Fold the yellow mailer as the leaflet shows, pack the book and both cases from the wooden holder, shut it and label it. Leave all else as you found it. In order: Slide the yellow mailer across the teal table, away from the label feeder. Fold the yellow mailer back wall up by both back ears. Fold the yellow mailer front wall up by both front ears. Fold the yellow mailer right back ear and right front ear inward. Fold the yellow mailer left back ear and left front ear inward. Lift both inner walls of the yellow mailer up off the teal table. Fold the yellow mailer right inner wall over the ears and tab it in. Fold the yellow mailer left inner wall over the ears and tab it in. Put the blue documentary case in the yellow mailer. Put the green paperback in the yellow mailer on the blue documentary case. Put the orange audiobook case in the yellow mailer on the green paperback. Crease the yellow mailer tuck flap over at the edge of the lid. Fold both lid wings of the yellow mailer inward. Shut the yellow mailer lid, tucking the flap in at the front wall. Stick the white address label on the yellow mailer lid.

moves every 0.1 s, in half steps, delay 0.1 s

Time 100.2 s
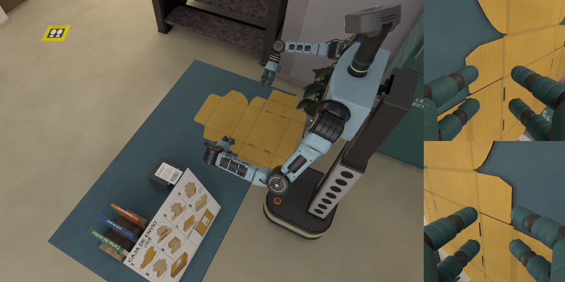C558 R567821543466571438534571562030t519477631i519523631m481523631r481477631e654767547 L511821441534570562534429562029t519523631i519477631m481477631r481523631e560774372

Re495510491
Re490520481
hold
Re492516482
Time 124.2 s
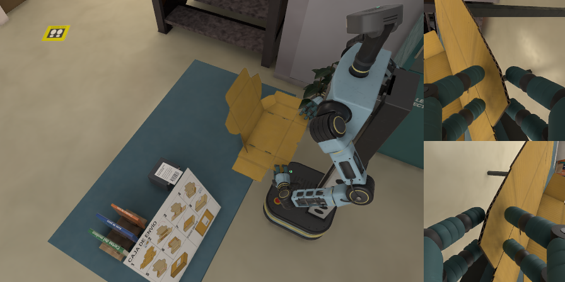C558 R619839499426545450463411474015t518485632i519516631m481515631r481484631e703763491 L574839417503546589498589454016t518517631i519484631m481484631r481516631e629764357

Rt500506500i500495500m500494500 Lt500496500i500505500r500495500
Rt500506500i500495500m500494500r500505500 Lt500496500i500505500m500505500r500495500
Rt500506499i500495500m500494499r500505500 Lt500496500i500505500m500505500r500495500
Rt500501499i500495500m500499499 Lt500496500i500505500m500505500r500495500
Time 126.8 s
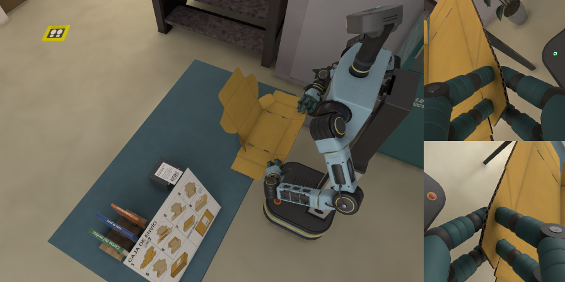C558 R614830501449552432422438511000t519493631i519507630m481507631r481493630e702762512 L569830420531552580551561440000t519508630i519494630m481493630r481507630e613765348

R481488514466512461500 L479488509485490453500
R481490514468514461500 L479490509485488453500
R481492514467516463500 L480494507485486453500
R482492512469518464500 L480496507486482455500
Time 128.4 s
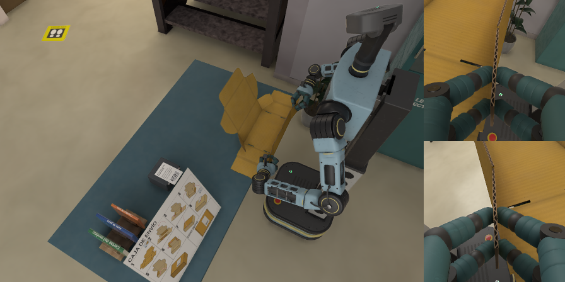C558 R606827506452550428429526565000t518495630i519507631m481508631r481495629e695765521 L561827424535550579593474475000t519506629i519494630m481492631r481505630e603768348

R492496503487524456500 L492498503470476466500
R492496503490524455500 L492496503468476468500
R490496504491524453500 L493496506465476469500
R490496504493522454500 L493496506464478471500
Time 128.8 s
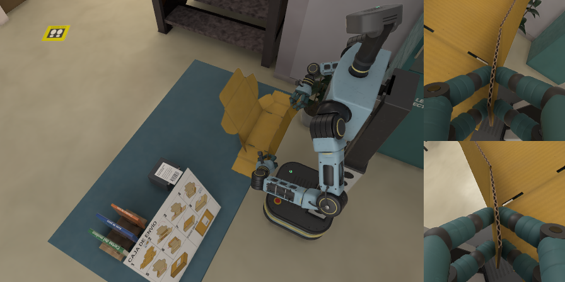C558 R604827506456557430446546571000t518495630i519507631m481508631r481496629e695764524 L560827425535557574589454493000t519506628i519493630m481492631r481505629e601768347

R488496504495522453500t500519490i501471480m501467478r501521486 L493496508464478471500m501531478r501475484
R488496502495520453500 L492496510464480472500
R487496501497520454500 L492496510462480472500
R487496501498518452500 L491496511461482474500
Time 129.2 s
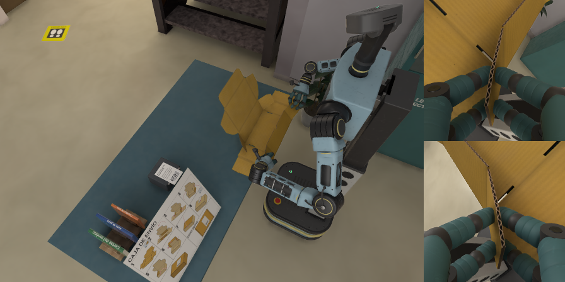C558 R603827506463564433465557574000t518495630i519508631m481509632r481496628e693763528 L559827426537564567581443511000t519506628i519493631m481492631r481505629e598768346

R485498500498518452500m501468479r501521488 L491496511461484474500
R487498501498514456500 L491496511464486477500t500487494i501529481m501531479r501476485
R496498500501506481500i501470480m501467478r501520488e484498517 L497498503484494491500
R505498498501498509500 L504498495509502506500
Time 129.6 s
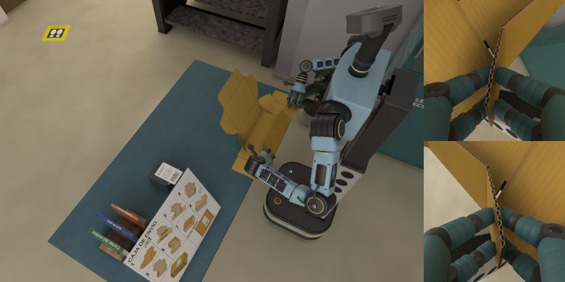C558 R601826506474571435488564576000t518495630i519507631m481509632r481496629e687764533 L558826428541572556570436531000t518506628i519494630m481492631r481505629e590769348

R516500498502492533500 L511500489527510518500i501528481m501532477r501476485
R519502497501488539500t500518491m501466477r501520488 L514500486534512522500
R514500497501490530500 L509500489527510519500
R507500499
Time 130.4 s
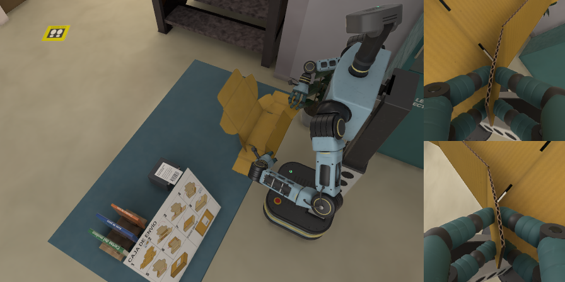C558 R603826506464565433470559575000t518495630i519508631m481509632r481496629e692762530 L559826427537566566579441515000t518506628i519493631m481492631r481505629e597767346

Ri501470479m501467477r501520488
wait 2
R500500500 Li501529480m501533476r501477486
L503500499
Rm501466477r501519489
hold
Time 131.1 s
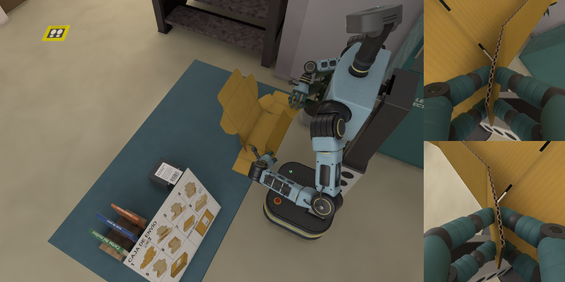C558 R603826506463565434470559575000t518495630i519508631m481509632r481496629e693762530 L559826427537566566579441515000t518506628i519493631m481492631r481505629e597767346

hold
hold
R504502500501494513500i501469478m501466476r501519489 L504500495511506509500
R510502497502488527500 L506500491524512516500
R514504497503482540500 L508502490532518523500
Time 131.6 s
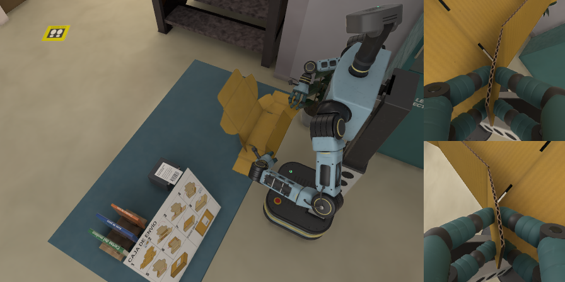C558 R603826506462564433467558574000t518495630i519508631m481509632r481496629e693762529 L560826426536564567581442512000t518506628i519493631m481492631r481505629e598767346

R514504497504480543500 L509504489534520527500
R513504499504478543500 L506504490534522527500
R511504500505476541500 L506504491534524527500
R508506501505476541500 L503504493532526528500t499488495i501529480m501533476r501477487
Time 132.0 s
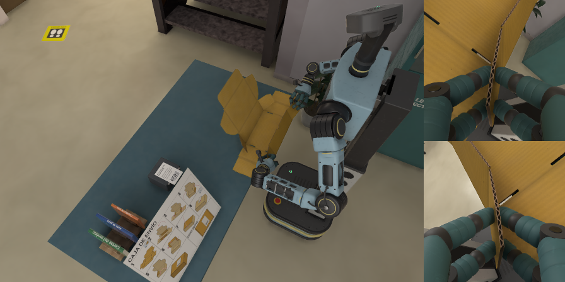C558 R605827506456556430446546570000t518495630i519508631m481508632r481496629e695763525 L561827425536556575588454492000t518506629i519493631m481492631r481505629e601767346

R506506500508474540500t500517492i501469478m501465475r501519489 L503504493530528527500
R506504502508472540500 L502504494527530528500i501529480m501533475r501477487
R504504501508470538500 L500504496527530528500t500487494i501529480m501533475r501476486
R501502503510468534500 L499502497526532528500
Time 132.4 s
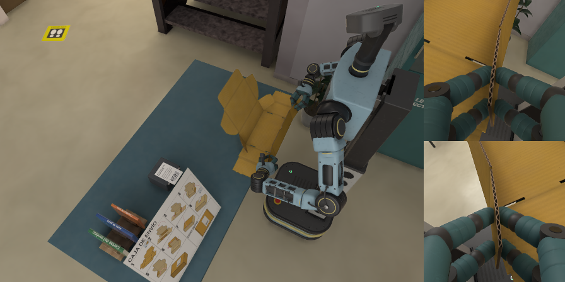C558 R606827506455549425427529562000t518495630i519508631m481508631r481495629e694765524 L562827424540549578591471472000t518506629i519494631m481493631r481505630e600769348

R499502504511466532500 L496502499524534527500
R495500507511464530500i501469478m501467476r501521488 L493502501520536525500
R491500507510462528500 L490500504518538525500
R487500506511460526500 L487500506516540524500
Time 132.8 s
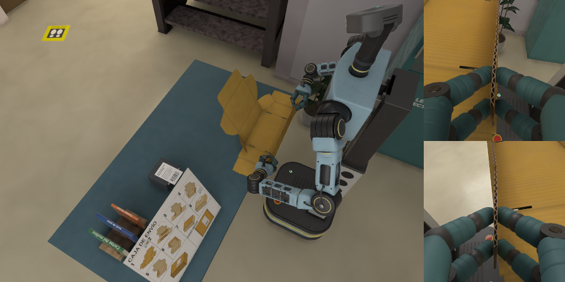C558 R606828506461545420413510548000t518495631i519508631m481507631r481494630e689768526 L561828424547545576587489452000t518507629i519494631m481493630r481506630e595771350

R483498506512460524500 L485498509516542524500
R481498505514458525500 L486496514516542526500
R480494503514458525500 L487496516514542525500
R477494499514458525500i501469477m501468476r501522487 L488494519514542525500
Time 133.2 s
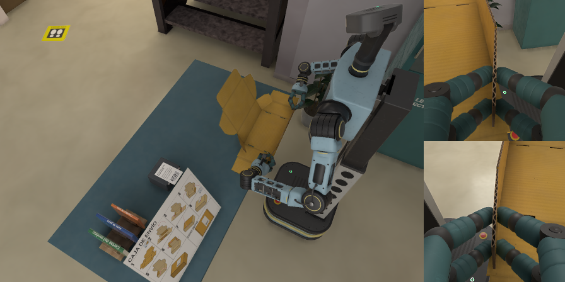C558 R603827507473546415404494527000t518495631i519508631m481507631r481494630e682770530 L559827426557546568574506433000t518507629i519494631m481493630r481506630e587773352

R475492497512458524500 L489494522513542522500
R473492493513458522500 L491492527513542522500
R471490491511458522500 L492490529513542520500
R471490486511458522500 L496490531513542520500
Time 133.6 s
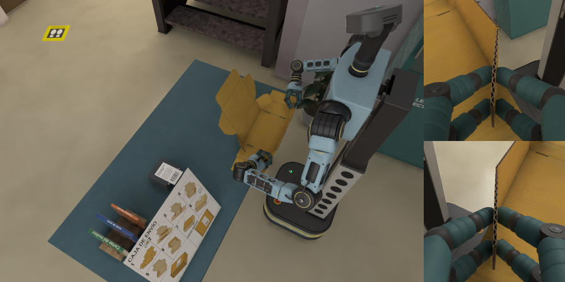C558 R600826507487550414402480503000t518495631i519507631m481506631r481493630e674772533 L557826429566550556555519419000t518507629i519494631m481493630r481506630e579774357

R471490482511456522500 L500490532513542520500
R472490478510456519500 L503490536512544518500
R473490476508454516500 L505490536511546515500
R472490474507454514500 L508492538509546515500t500488494i501530479m501532476r501476486
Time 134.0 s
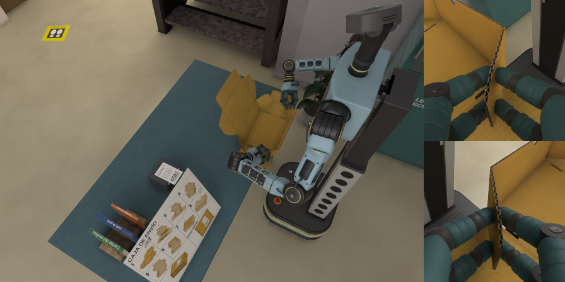C558 R596825505503554416407470478000t518495631i519508631m481506631r481494629e665774535 L557825433572555543531530410000t518506629i519493631m481493630r481505630e572775362

R471490469506454513500 L510492539508546512500e453506548
R474492468506452511500 L514492540506548511500e446500547
R477492467504456510500 L516494536505544509500e444494542
R487496480500478504500i501468477m501468477r501521489 L511498522504522501500t500489495i501530478r501478487e459488520
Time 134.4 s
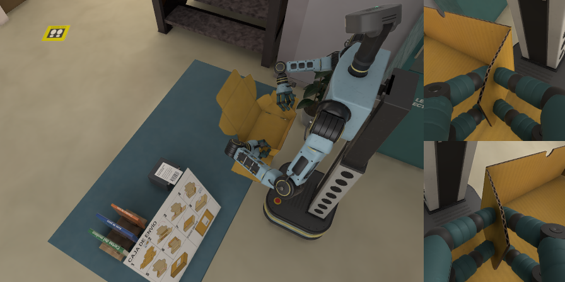C558 R592824501521558421419466453000t518495630i519508631m481507631r481494629e653776536 L558824439577559524504534406000t518506628i519493631m481492631r481505629e564776370

R498500495496502499500 L503500503501498496500e483486495
R508502507493522495500 L498502488501478492500t500489496m501533475r501478488e503490475
R513504512491530494500t500512494i501474483m501474483r501516492 L497504481500470489500t500492497i501524485m501527482r501483491
R516506515492534493500t500504499i500490496m500490496r500505498 L496506479498464488500t500497499i500509496m500510495r500494498
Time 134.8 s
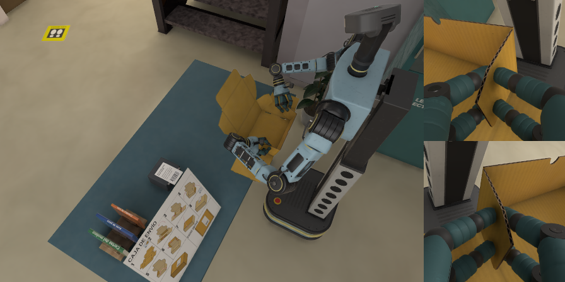C558 R591824501522558421419466452000t518496630i519509631m481507631r481494629e654776535 L558824439578558523502534406000t518506628i519493631m481492631r481505629e562774368

R517506516491536490500t500499500i500501500m500501500r500499500 L494506478496462488500t500501500i500499500m500499500r500501500
R519506516492538488500t500497500i500503500m500503500r500497500 L494508476496462488500t500503500i500497500m500497500r500503500
R519506516492540488500t500495500i500505499m500504499r500495500 L497508475494462487500t500505500i500496499m500496499r500506500
R522506515492538488500t500482500i500515498m500515498r500481501 L500508474494462487500t500516502i500485499m500486499r500517502
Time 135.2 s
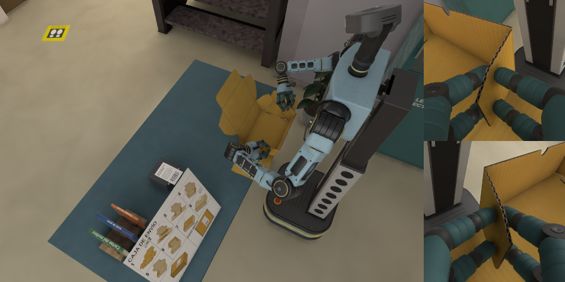C558 R593825503511554416411468468001t518494630i519511632m481510632r481493629e659775535 L557825437576554536521532408001t518507628i519490632m481489632r481506629e565773363

R521506513494536489500t500480500i500512499m500514499r500482502 L502506475494464487500t500518502r500518502
R518504509495526491500t500486500i500508500m500510500r500488502 L501504481495474491500t500511502i500490500m500491500r500512502
Rt500497500m500503500r500497501 Lt500503501m500497500
Lr500501500
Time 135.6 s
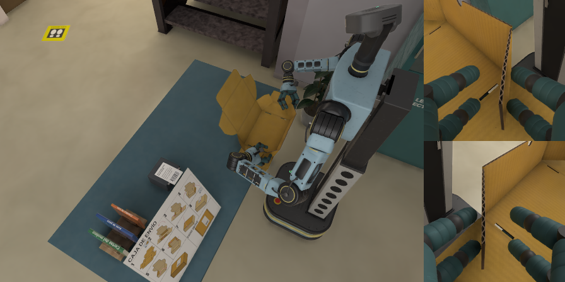C558 R596826505496550413404473489033t518474631i519523631m481523631r481476631e668774534 L556826433571550549541527413031t518524631i519477631m481477631r481523631e570772357

hold
hold
hold
hold
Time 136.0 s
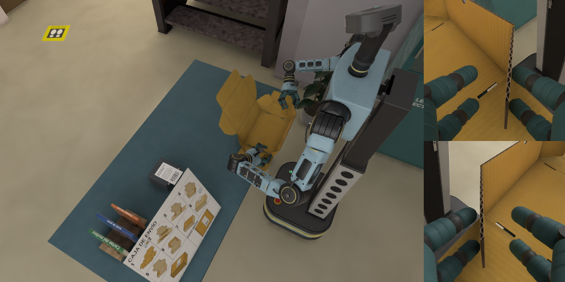C558 R596826506495550413404474490031t518476631i519524631m481523631r481477631e668774534 L556826433571550550543526413030t518523631i519477631m481477631r481523631e570771357

hold
R503500497 L503498497
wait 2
L503500499
hold
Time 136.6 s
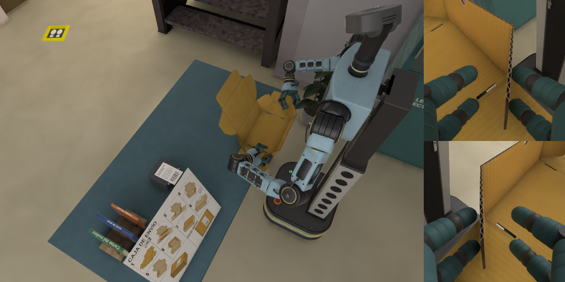C558 R596826505495550413404474490031t518476631i519524631m481523631r481477631e669774534 L556826432571550550543526413030t518523631i519477631m481477631r481523631e570771357

hold
R506490513 L491490490502500501500
R508482527501502503500t500494500i500506500m500507500r500493500 L480482479501498503500t500506500i500494500m500494500r500506500
R511474541504506501500t500482500i500518500m500519500r500481500 L469474470500494504500t500518500i500482500m500482500r500518500
R512472546504510500500t500471500i500529500m500530500r500470500 L464472466499490504500t500529500i500471500m500471500r500529500
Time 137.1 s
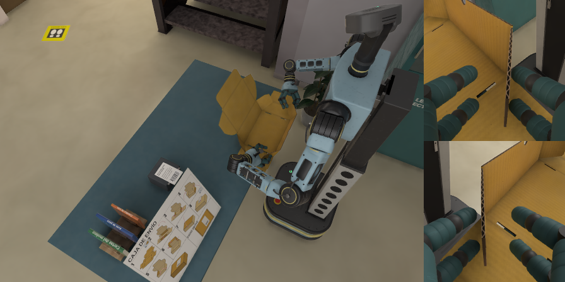C558 R597824508495550414404473490037t518473631i519526631m481526631r481474631e670773535 L555824431570550551543527414036t518526631i519474631m481474631r481526631e570770355

R508472544506514496500t500472500i500529500m500529500r500471500 L466474471495486502500t500528500i500471500m500471500r500530500
R506476539506518491500 L469476475491482501500
R503480531506522490500 L473480481489478500500
R501482529506524490500 L476482484487476499500
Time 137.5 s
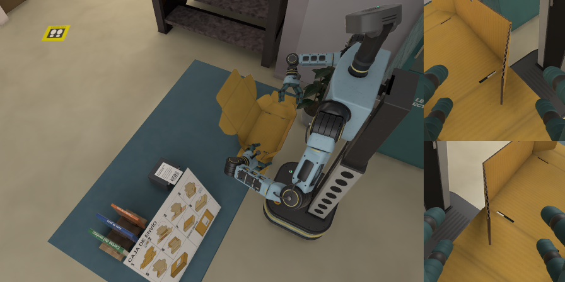C558 R598820515489553416403476497096t518443631i519555632m481556632r481445631e674769538 L549820426565553554549525417095t518556631i519445632m481445632r481556631e570766351

R500484526507524488500 L479484487486476498500
R499486523507524488500 L481486488486476498500
R500486522505526487500 L480486490486474498500
R499486523505526487500 L481486488486474498500
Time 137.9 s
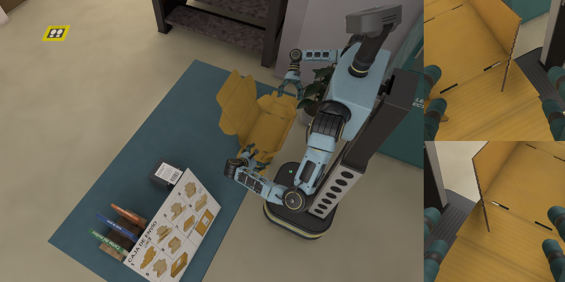C558 R597818519482557420402482510100t518442631i519558631m481558631r481443631e678767538 L545818424558557558560518422099t518558631i519443631m481443631r481558631e571763347

R500486522505526487500 L480486490486474498500
R498486521508526486500 L481486488486474498500
R498488521508526486500 L480488490486474498500
R498490521507524488500 L480488490486474498500
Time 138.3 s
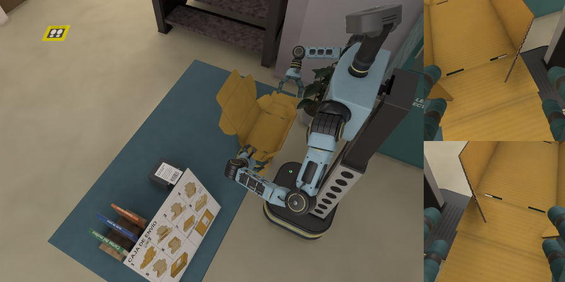C558 R597816523475562425403489524100t518442631i519558631m481558631r481443631e681764539 L541816423550561561571511431099t518558631i519443631m481442631r481558631e572760344

R498490521507524488500 L482490491486476498500
R499494519505522487500 L482492491487478499500
R499496519504522489500 L484496491487478499500
R500500517504520489500 L486500492490480498500
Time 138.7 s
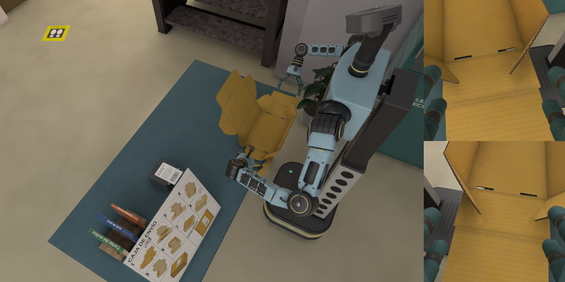C558 R596815527470566431407495536100t518442631i519558631m481558631r481443631e683762540 L538814421542566562580506440099t518558631i519443631m481442631r481558631e573758341

R498506516506518491500 L487506495490482498500
R497510514505516493500 L489512496492484499500
R498520510505512493500 L490520498492488499500
R497528507502510494500 L492528499494490500500
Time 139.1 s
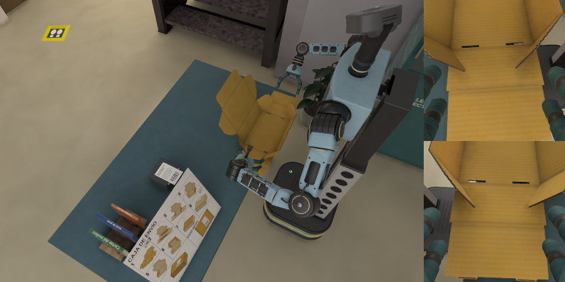C558 R595816529467569436411499545100t518442631i519558631m481558631r481443631e684762539 L535816420536569563586502449099t518558631i519443631m481442631r481558631e574757341

R497538503 L493538501
R496544500 L497544503
R496544499 L499542504
R498536499 L501536503
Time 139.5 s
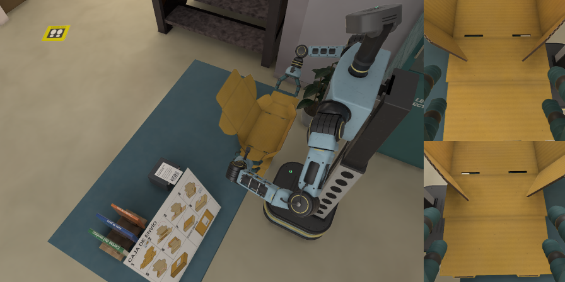C558 R595822530466570438412501548100t518442631i519558631m481558631r481443631e682764538 L534822421534570562587500452099t518558631i519443631m481442631r481558631e574760343

R500524500 L500524500
hold
hold
hold
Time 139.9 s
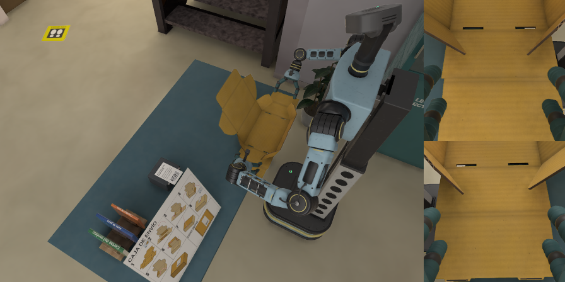C558 R594826530466571438412500548100t518442631i519558631m481558631r481443631e681765538 L534826421534570562587500452099t518558631i519443631m481442631r481558631e574762344

hold
hold
hold
L500498500
hold
hold
L501500498
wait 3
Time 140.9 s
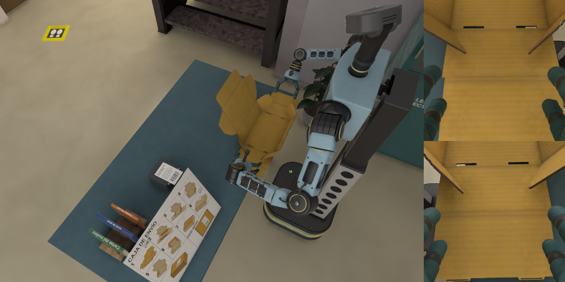C558 R594826530466571438412500548100t518442631i519558631m481558631r481443631e681765538 L534826421534570562588500452099t518558631i519443631m481442631r481558631e573762344

R499504497 L499514504500498500500
R498510495 L497530507
R496516494500498500500 L496540509500496500500
R495520491 L498538506
R494520493 L499528504
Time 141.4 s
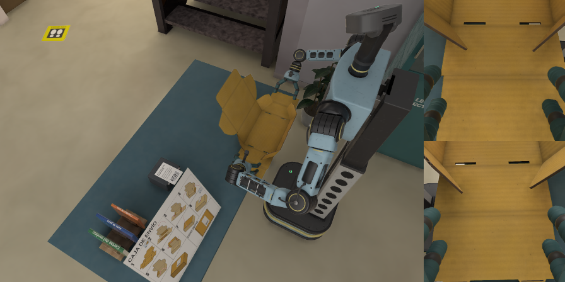C558 R594828530467571438412500548100t518442631i519558631m481558631r481443631e680766537 L533830422534570563588500453099t518558631i519443631m481442631r481558631e573765347

R495520491502498501500 L500518500
R492514484 L500510500
R487512473 L503506499
R479508457 Lr500499500
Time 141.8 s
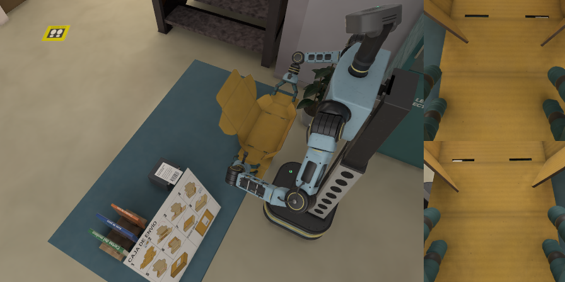C558 R593831528467571438412500547100t518442631i519558631m481558631r481443631e678768536 L533833423533570563588500453099t518558631i519443631m481442631r481559631e573766348

R472506446503500499500
R469502438506500496500
R466500435510500496500
R466498435516500493500
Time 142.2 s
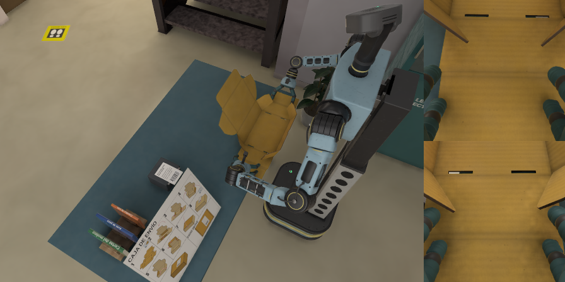C558 R589832521468572438411500547100t518442631i519558631m481558631r481443631e677770535 L533833423534570563588499453099t518558631i519443631m481442631r481559631e573766348

R467498433519500490500
R466498430524500488500 Lm500499499r500498501
R466500430528500485500
R465502432530500484500
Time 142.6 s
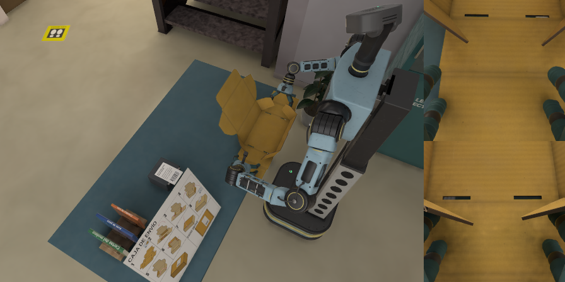C558 R583832509472580447411500546099t518442631i519558631m481558631r481443631e672774533 L533833422533571562588499453099t518558631i519443631m481442631r481559630e573765348

R466504430528500483500
R463502431528500485500
R468502440524500488500t501500501 Lr500497502
R493498486505500498500
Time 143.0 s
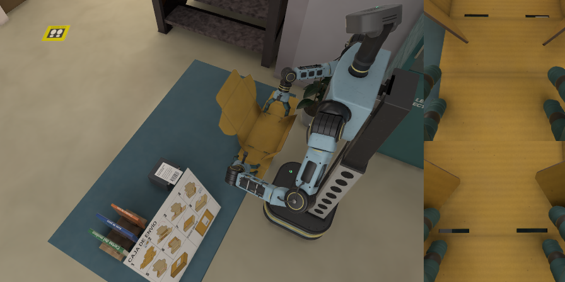C558 R577833499480590461411501546100t518442631i519558631m481558631r481443631e663779529 L533833422534571562588499453099t518558631i519443631m481442631r481559631e573765348

R522496537484500508500i500500499 Lr500496502
R544496578467500517500t501500500
R552496594461500523500i500501499 Lm500498501r500496501
R554496602461500521500 Lr500496501
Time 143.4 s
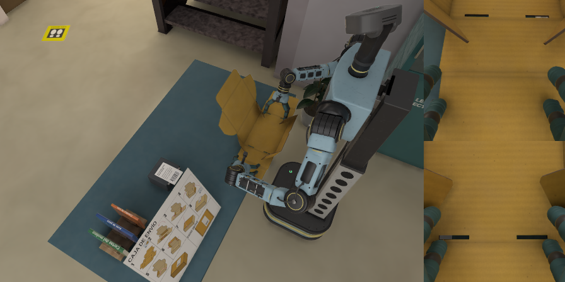C558 R580833503477586454411501546099t519442632i519557631m481558631r481443631e670774533 L533833422534570562588499453099t518558631i519443631m481442631r481559631e573765348

R552496601467502519500t499500499i500501500
R548498599474502516500 Lr500496501
R542500593483502510500
R528504576
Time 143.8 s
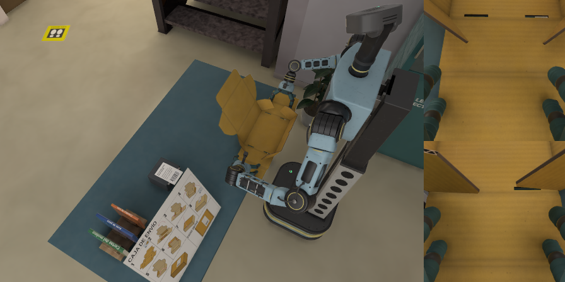C558 R588832519468573439411500546100t519442631i519558631m481558631r481443631e677769537 L533833422534570562588499453099t518558631i519443631m481442632r481559631e573765348

R512510555497500503500 Lm500499499
R501512535
R495510524
R496508516 Lm500499499r500496500
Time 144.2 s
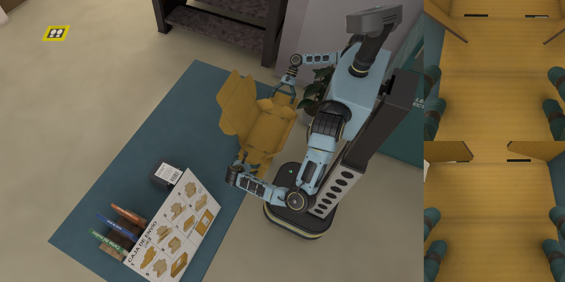C558 R590833527467570437412500547100t518442631i519559631m481558631r481442631e676768538 L533833422534570562588499453099t518558631i519443631m481442631r481558631e573765348

Lr500496500
R500508504501500498500 Lr500496500
hold
Rm500501499r500503501
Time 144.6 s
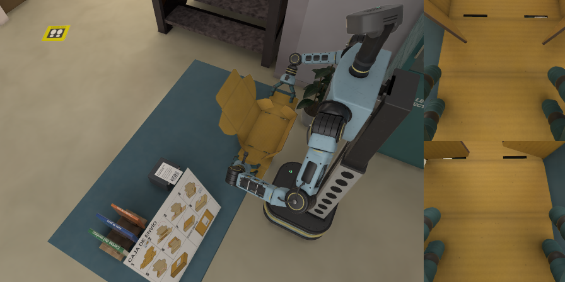C558 R590833529467570437411500547100t518442631i519559631m481558631r481440631e675768538 L533833422534570563589499454099t518558631i519443631m481441630r481558631e573766349

hold
Rr500504501 L503502499m500501501
L508498497
Rr500505501 L514494497r500497502
L522490498
L528490511m500502500r500500501
